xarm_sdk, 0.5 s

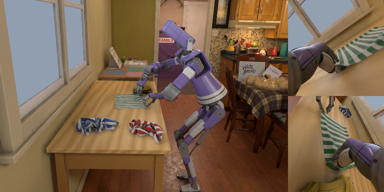R 462 -167 838, 19 -12 -97, 48 87 -2, 1, tips 15 38 125, 21 53 126, 4 55 125, -13 55 121. L 414 117 827, 55 0 -83, -83 -8 -55, 11, tips 15 -34 124, 21 -60 125, 4 -61 125, -12 -61 122. Base. Camera 475 1876 1450, -2 -95 -30, -100 2 2
right.set_servo_cartesian([461.8, -167.3, 837.8, -179.0, 13.1, 151.2])
right.set_gripper_position(11)
right.move_thumb(14.7, 37.7, 124.7)
right.move_index(21.0, 53.4, 126.0)
right.move_middle(3.8, 54.6, 124.9)
right.move_ring(-12.7, 55.0, 121.2)
left.set_servo_cartesian([413.8, 117.1, 827.3, -146.5, -2.4, -86.0])
left.set_gripper_position(102)
left.move_thumb(15.1, -34.1, 124.4)
left.move_index(21.0, -60.3, 125.2)
left.move_middle(4.4, -60.9, 125.2)
left.move_ring(-12.3, -60.8, 121.9)
base.move(0.0, 0.0, 0.0)

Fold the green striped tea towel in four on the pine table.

right.set_servo_cartesian([463.2, -161.9, 853.2, -179.3, 13.0, 151.2])
right.set_gripper_position(145)
right.move_thumb(15.2, 29.6, 123.9)
right.move_index(21.0, 63.7, 124.7)
right.move_middle(3.7, 64.3, 125.0)
right.move_ring(-12.7, 64.3, 121.3)
left.set_servo_cartesian([407.5, 146.0, 828.1, -154.5, 3.4, -96.8])
left.set_gripper_position(203)
left.move_thumb(15.0, -27.8, 124.5)
left.move_index(21.1, -65.7, 125.4)
left.move_middle(4.4, -65.9, 125.3)
left.move_ring(-12.3, -66.4, 121.9)
base.move(0.1, 0.0, 0.0)
